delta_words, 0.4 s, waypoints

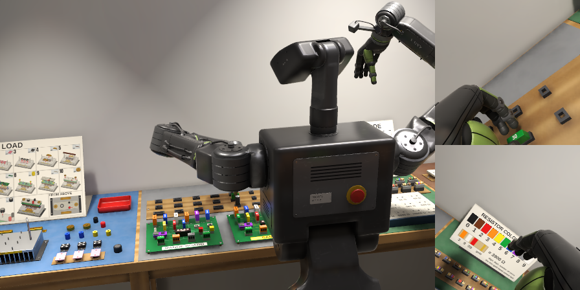R 465 284 1495, 0 100 0, -13 0 99, 96, tips 15 -12 123, 21 106 124, 4 106 125, -13 107 122, -28 104 102. L 33 710 1608, -1 100 5, 14 5 -99, 14, tips 15 -32 124, 24 -61 125, 6 -61 125, -10 -40 66, -21 -39 59. Base. Camera 753, -1 31 95, 100 5 0

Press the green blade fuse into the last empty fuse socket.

R right 0 tipaway 0t500500500 L down 13 close 1t500499500i500500500m500500500r500500500l499500500 B500500500
